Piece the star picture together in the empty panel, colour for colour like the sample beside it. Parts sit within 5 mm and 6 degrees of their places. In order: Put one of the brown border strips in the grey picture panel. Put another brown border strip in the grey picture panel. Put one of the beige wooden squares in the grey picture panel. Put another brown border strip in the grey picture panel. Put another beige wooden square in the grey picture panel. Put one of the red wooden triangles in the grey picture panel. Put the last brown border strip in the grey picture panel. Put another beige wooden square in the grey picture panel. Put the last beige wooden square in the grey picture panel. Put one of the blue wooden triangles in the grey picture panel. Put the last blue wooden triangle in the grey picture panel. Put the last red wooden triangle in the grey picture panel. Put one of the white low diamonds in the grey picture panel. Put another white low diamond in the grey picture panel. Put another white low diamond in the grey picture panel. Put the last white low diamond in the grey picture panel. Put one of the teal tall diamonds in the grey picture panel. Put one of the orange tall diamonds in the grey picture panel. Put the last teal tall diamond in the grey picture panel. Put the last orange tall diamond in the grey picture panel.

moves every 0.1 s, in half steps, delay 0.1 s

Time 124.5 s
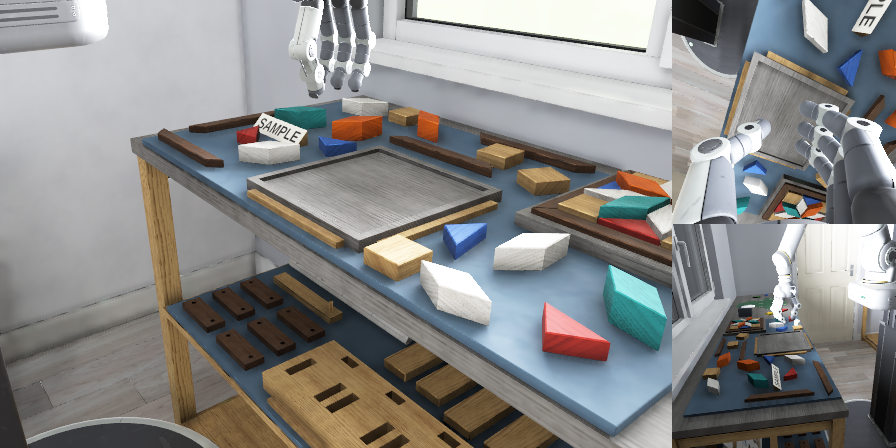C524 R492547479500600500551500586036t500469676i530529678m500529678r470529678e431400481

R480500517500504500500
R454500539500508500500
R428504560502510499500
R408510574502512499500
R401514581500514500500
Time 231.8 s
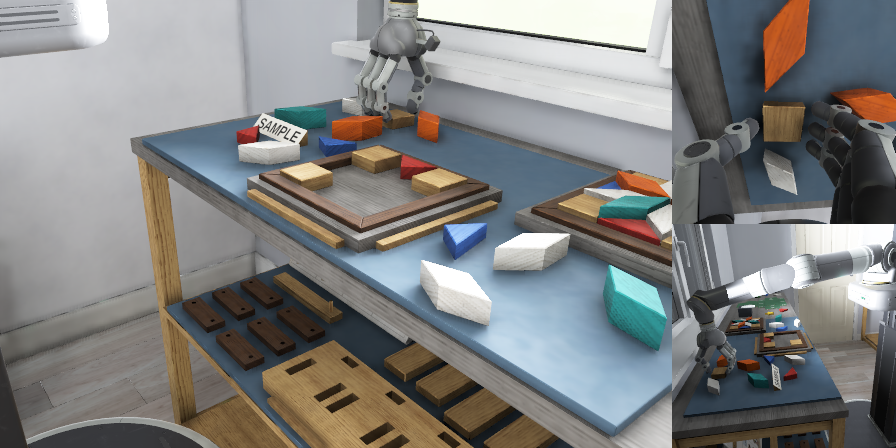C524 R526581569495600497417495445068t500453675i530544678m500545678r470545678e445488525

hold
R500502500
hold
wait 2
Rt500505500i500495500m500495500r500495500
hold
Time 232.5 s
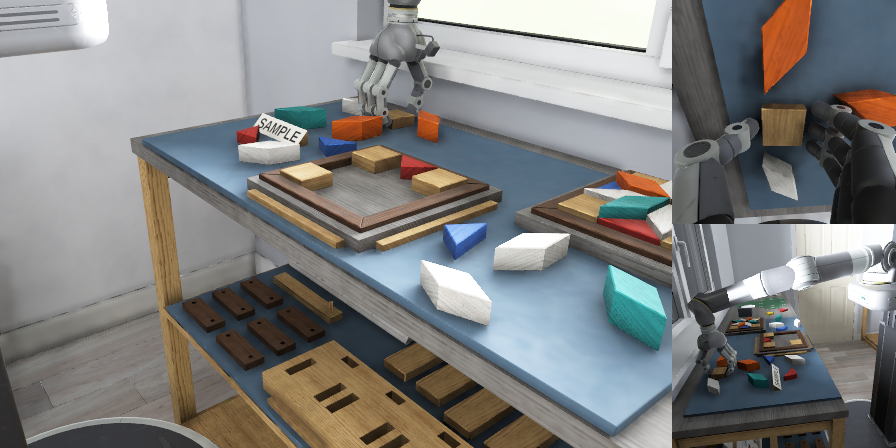C524 R526583569495600498417495445068t500453675i530544678m500545678r470545678e445489525

Ri500495500m500495500r500495500
Rt500505500i500495500m500495500r500495500
Rt500505500i500495500m500495500r500495500
Ri500494500m500495500r500495500
Rt500501500i500499500m500499500r500499500
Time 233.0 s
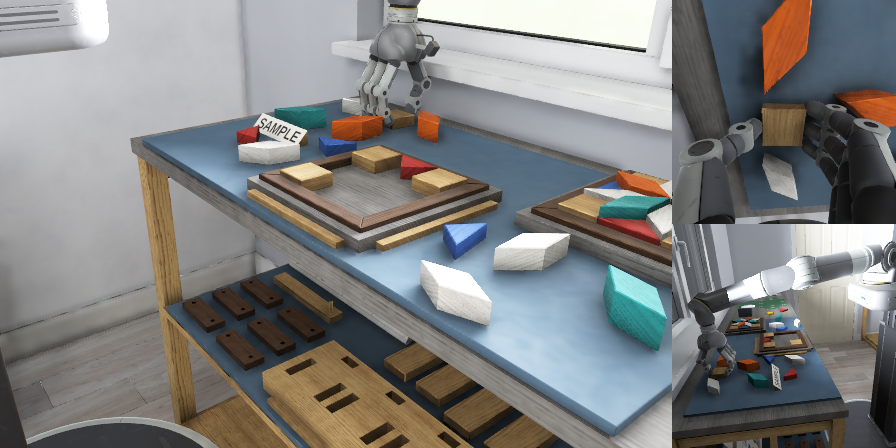C524 R526583569495600498417495445056t500459676i530538678m500538678r470538678e445489525

Rt500506499i500498499m500498499r500498499
Rt500511498i500496499m500496499r500496499
Rt500513498i500494499m500494499r500495499
R500494500i500493499r500494499
R500484500m500493499r500493499
R499464496499498498500e486482509
R497440487499496498500e476464515
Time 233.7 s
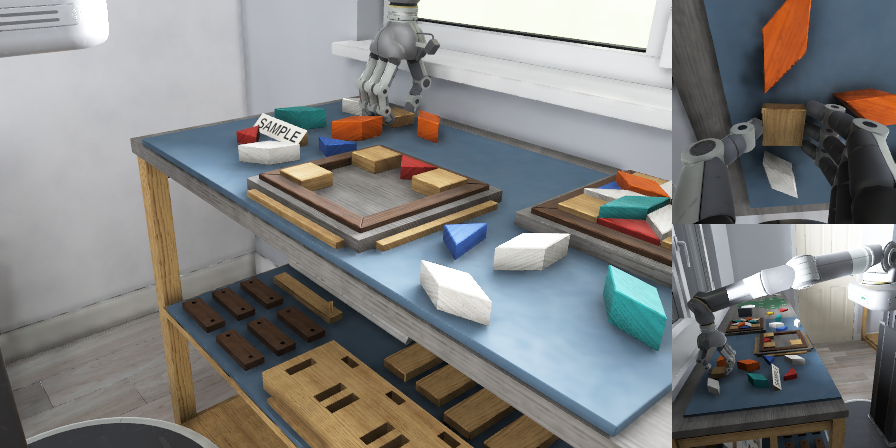C524 R526581569495600498417495445053t500460676i530537678m500537678r470537678e445488525

R493432464500486500500
R490442432498474501500
R484460406497464503500
R481474390497458503500e461444512
R479484382497456503500
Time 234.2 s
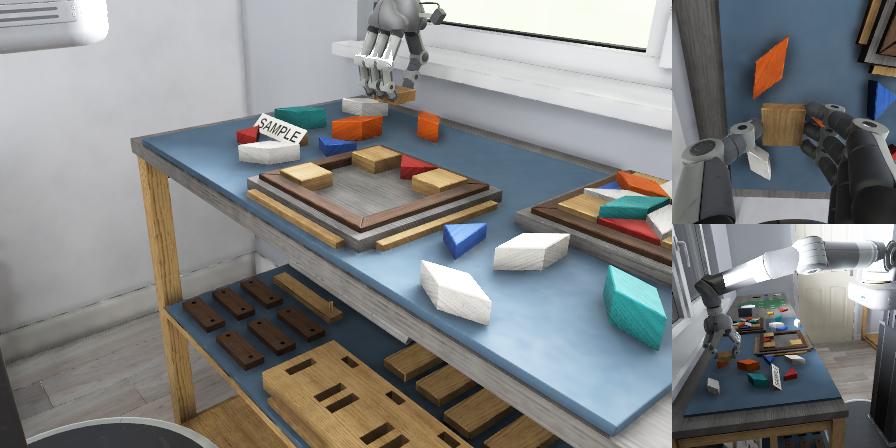C524 R524567556496600496428495431053t500460676i530536678m500537678r470536678e434473530

R478490380495454504500
R479492382494454502500
R481494380496454501500
R479496379496454501500
R481498380496454501500e501454486
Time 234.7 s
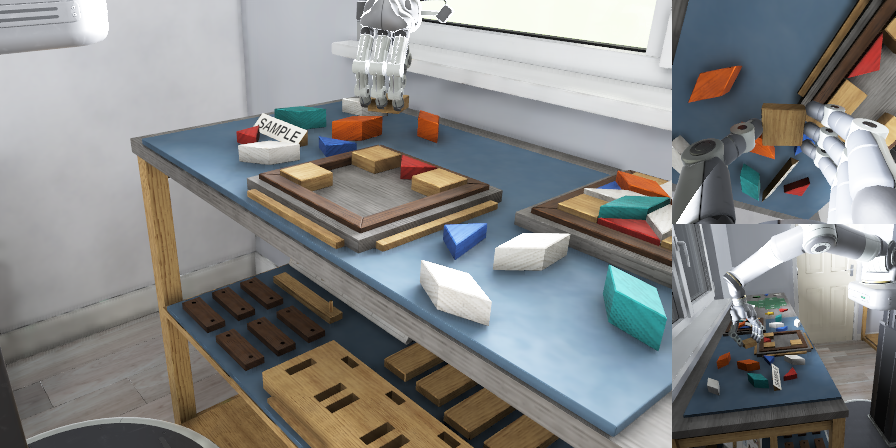C524 R518564524497600493464493407053t500460676i530536678m500537678r470536678e428457530

R481500380496454501500
R481502380494454500500
R481502380494456500500
R479506382496456501500
R479508382496454501500
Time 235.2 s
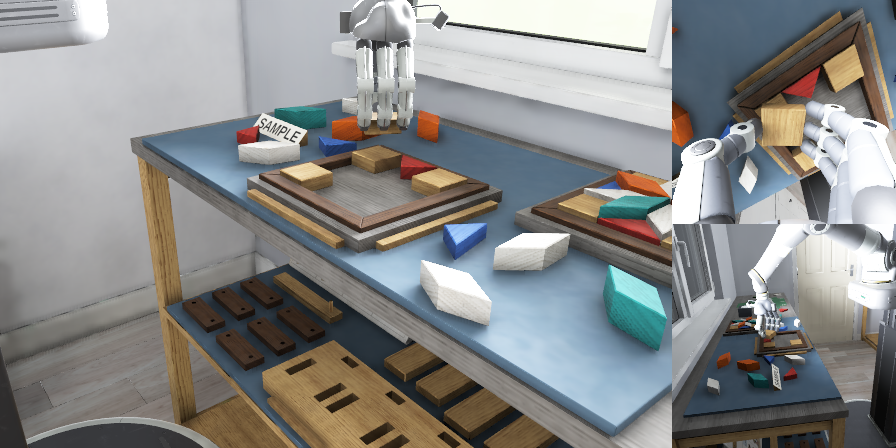C524 R512564488502599490511490401053t500460676i530536678m500537678r470536678e433441521

R479510382494454500500
R479510385496456498500
R480512392497460500500e549464443
R484512406497464500500
R486510428497472500500
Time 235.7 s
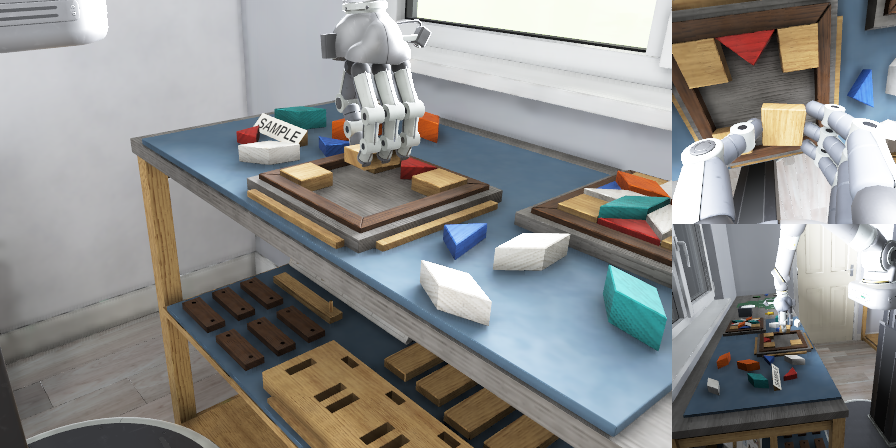C524 R507567459506599489547487412053t500460676i530536678m500537678r470536678e444431509

R490506454497482500500
R496504477499490498500
R498504491
R500504497
R500504500
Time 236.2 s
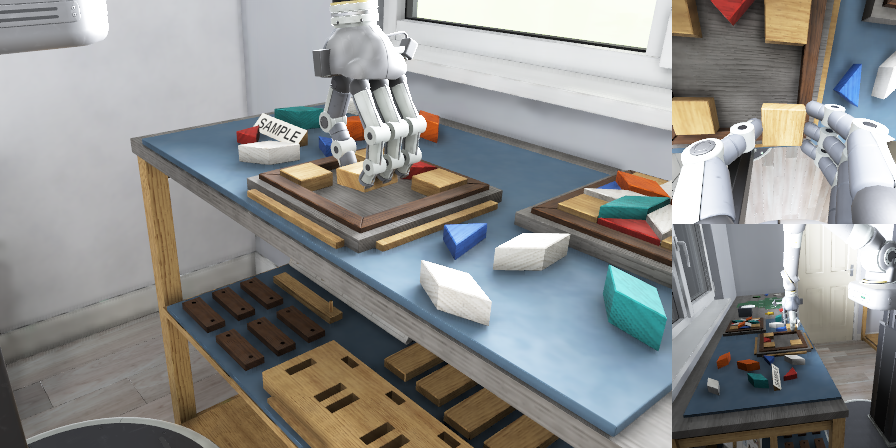C524 R505569448509599489560486421053t500460676i530536678m500537678r470536678e450426500

hold
R500500500
hold
hold
R501506502498500501500
R501514502500500503500
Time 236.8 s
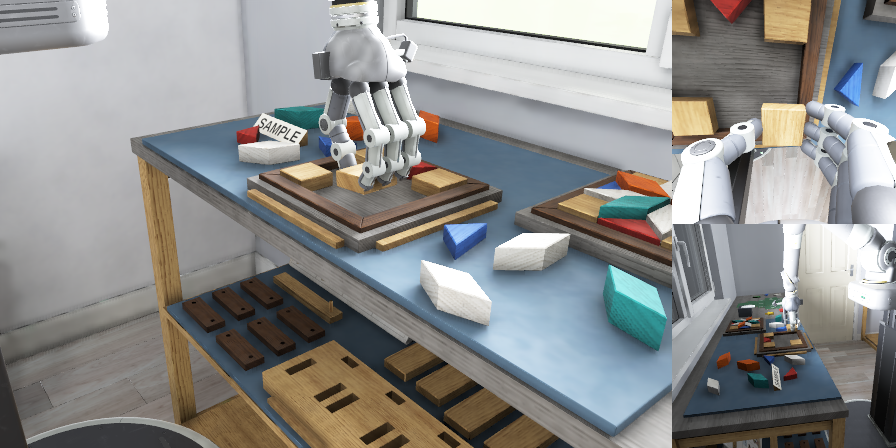C524 R505569448509599489560486421053t500460676i530536678m500537678r470536678e451427500

R500520500
R499524498
R499524498
R500520500
R500516500
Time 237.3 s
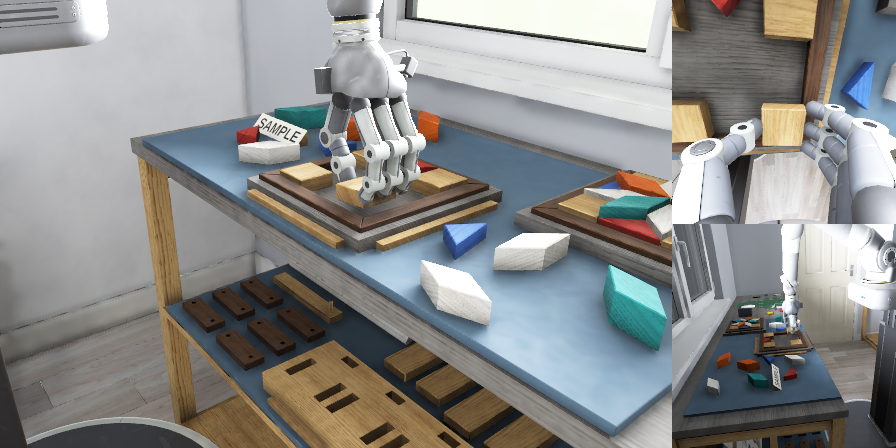C524 R505575448508599489560486421053t500460676i530536678m500537678r470536678e455432500

R499514496
R500510494
R499508496
R499506498
hold
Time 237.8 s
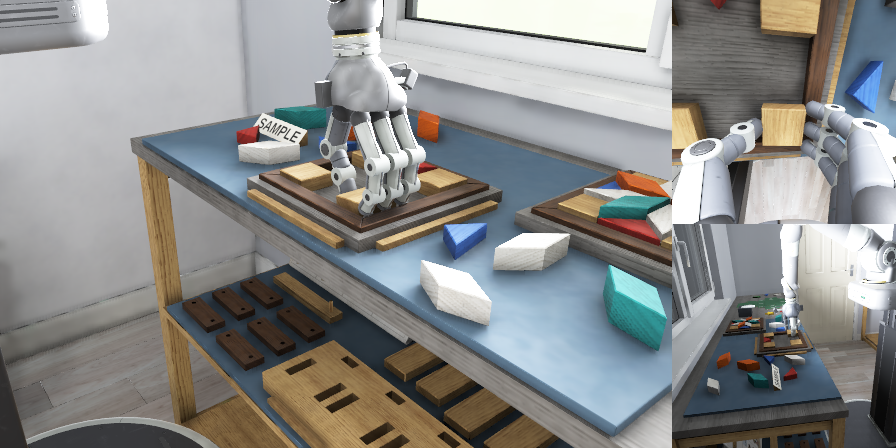C524 R505578447508599489560487421053t500460676i530536678m500537678r470536678e457433499

hold
Rt500510498i500495499m500495499r500496499
R502500499t500503500i500498500m500498500r500499500
Rt500499500i500501500m500501500r500501500
R500500497t500498500i500502500m500502500r500502500
Rt500497500i500504500m500504500r500504500
Rt500496500i500505500m500505500r500505500
Rt500496500i500505500m500505500r500505500
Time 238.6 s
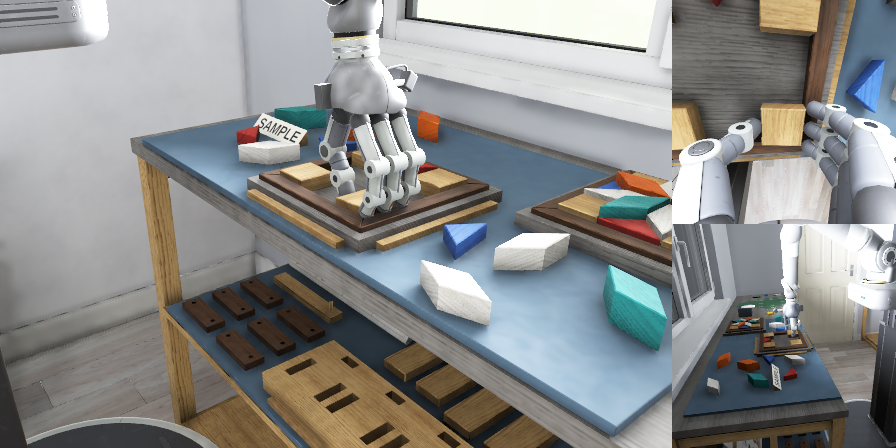C524 R505579446508599489560487421058t500457676i530538678m500539678r470539678e457433499

Rt500498500
hold
hold
R502500499
hold
hold
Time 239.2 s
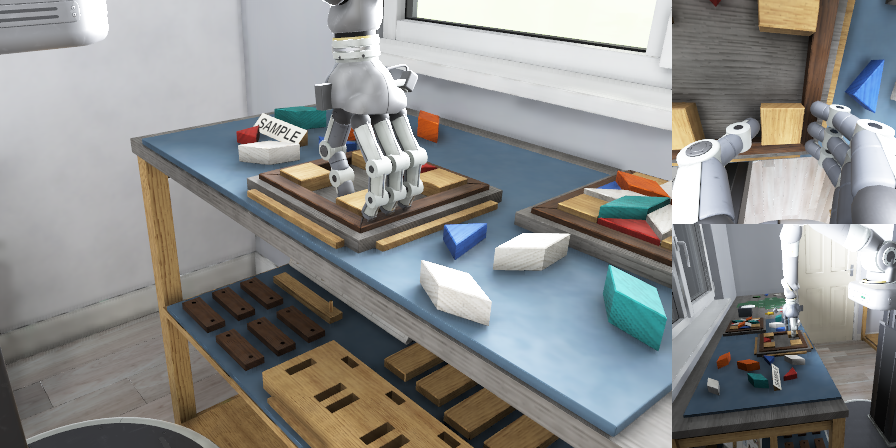C524 R505579446508599489560487421066t500454676i530543678m500543678r470543678e457433499

hold
R500486500
R500472500
R505456496500498500500
R515446490500496500500
R542450475501490502500
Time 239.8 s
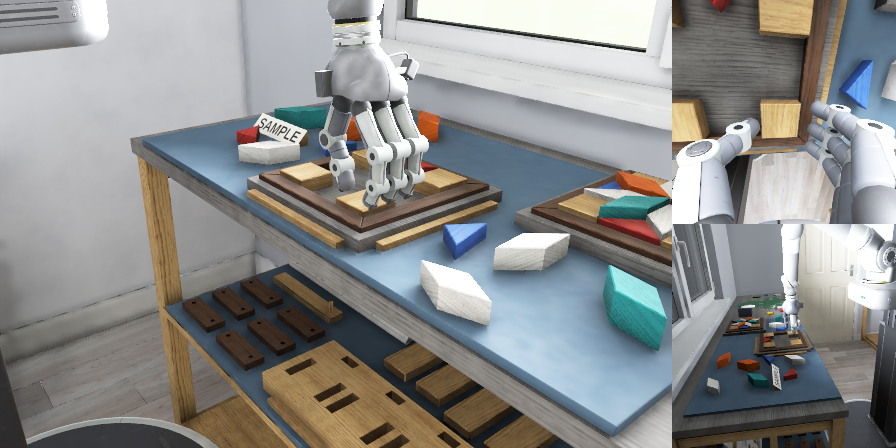C524 R505573446508599489560486421066t500454676i530543678m500543678r470543678e455430499

R569464458503484503500e534500463
R590482445504480505500e560520450
R595498442507478505500e570530441
R583508449505482503500
R562514461504486502500
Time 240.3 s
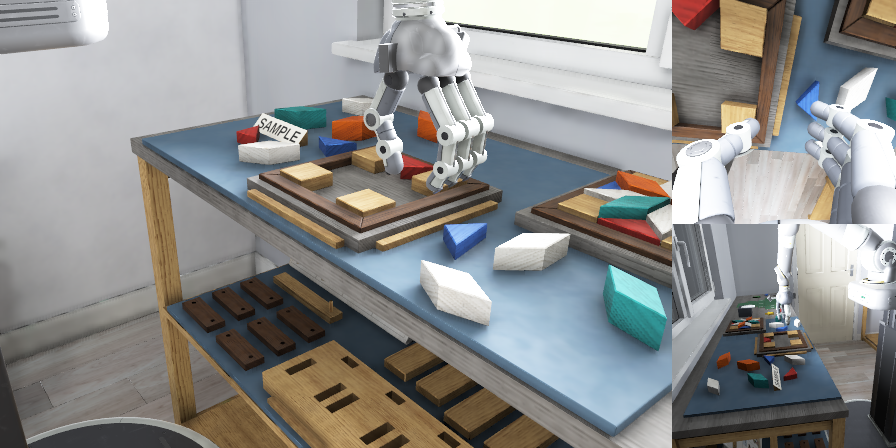C524 R524565435506600493572491431066t500454676i530543678m500543678r470543678e464431488

R536512480
R516506491499496498500
R506502498499498498500
hold
hold
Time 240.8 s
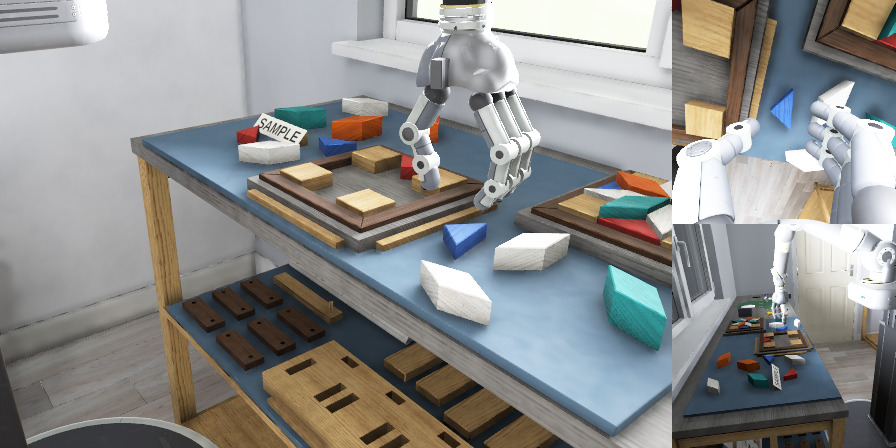C524 R534568429505600495577493437066t500454676i530543678m500543678r470543678e472436482

R500500500
hold
hold
R500506500t500505500i500495500m500495500r500495500
R500514500
R500528500t500505500i500495500m500495500r500495500
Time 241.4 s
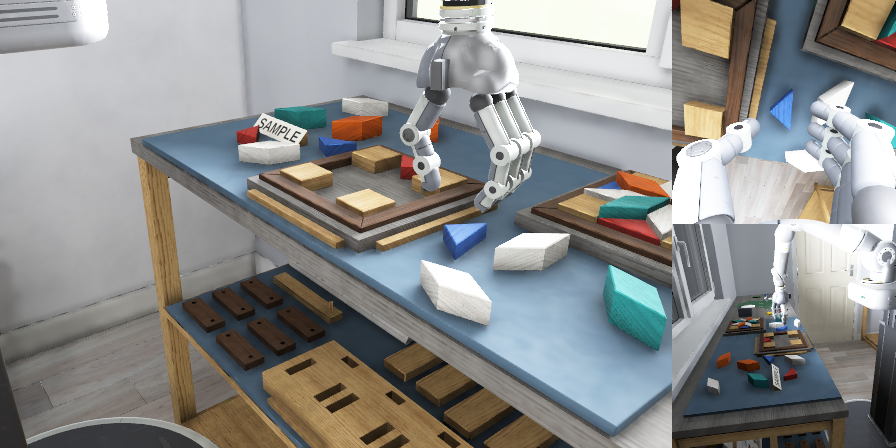C524 R534568429505600495577493436064t500455676i530542678m500542678r470542678e472436481

R500542500t500505500i500495500m500495500r500495500
R500546500t500505500i500495500m500495500r500495500
R500544500t500504499i500498500m500498500r500498500
R500536500t500503500i500498500m500498500r500498500
R500526500t500505499i500497499m500497499r500498500
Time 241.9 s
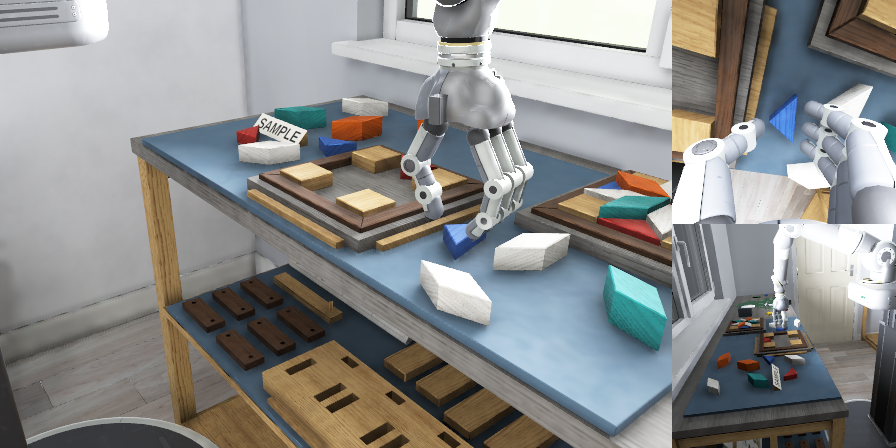C524 R534579429505600495577493436050t500462676i530535678m500535678r470535678e476442480

R500516500t500501500i500499500m500499500r500499500
R500506500
hold
hold
Rt500505500i500495500m500495500r500495500
hold
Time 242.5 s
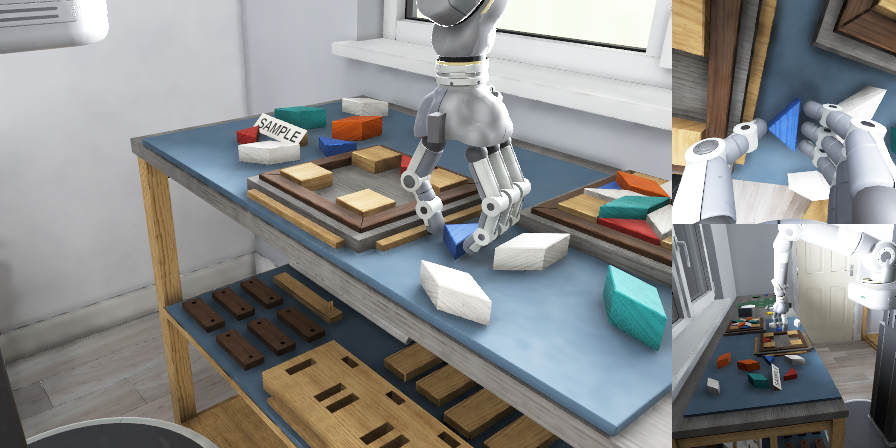C524 R534583429505600495577493436046t500465676i530534678m500534678r470534678e478445480

Ri500494500m500495500r500495500
Rt500505500i500495500m500495500r500495500
Rt500499500i500499500m500495500r500501500
Rt500505499i500497499m500498499r500498499
Rt500511496i500495498m500496498r500495498
Rt500516495i500493498m500494498r500493498
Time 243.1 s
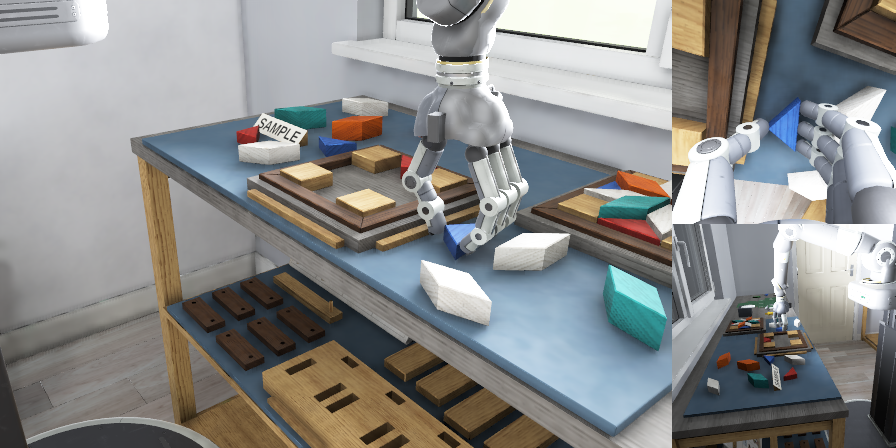C524 R534583429505600495577493436038t500467676i530529678m500528678r470529678e477445480

R500496500
R500484500i500493498m500493498r500493498
R497462503
R493438511499502498500e470460520
R483430533497508497500e451454541
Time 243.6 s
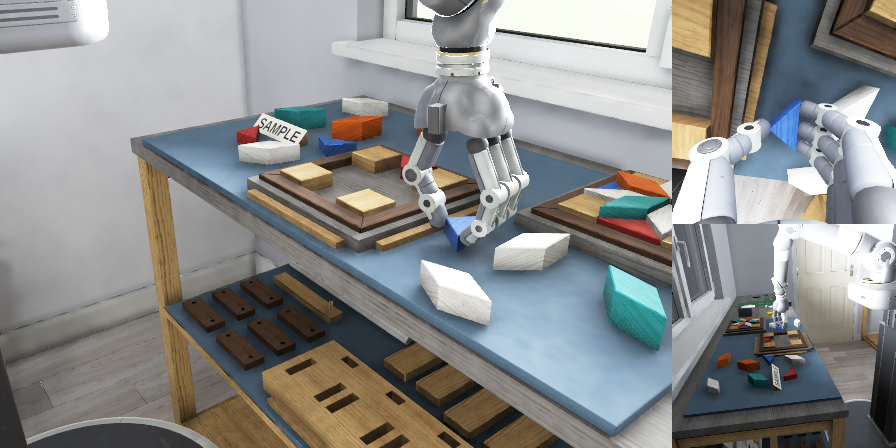C524 R534579429506600495577493436036t500469675i530528678m500528678r470529677e476442480

R468436561495514494500e432456565
R457458583494518492500e422470581
R454486591492522494500
R457508583491520495500
R466518565493516495500
